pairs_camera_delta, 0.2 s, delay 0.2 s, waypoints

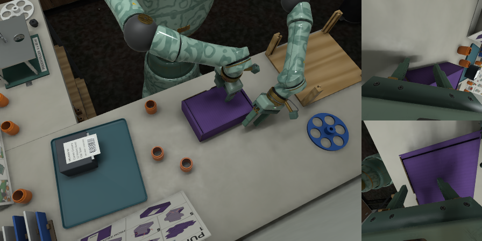R 157 -117 942, -5 30 95, 42 87 -25, 77. L 266 8 939, -47 66 58, -78 0 -63, 61. Camera 907, 1 -40 -92

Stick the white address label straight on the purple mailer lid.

R: position x=-65 y=-1 z=-47 rotation rx=-8.7 ry=+0.7 rz=+13.2 grip=-17 | L: position x=+46 y=-38 z=-24 rotation rx=-0.7 ry=+7.1 rz=+1.6 grip=-9
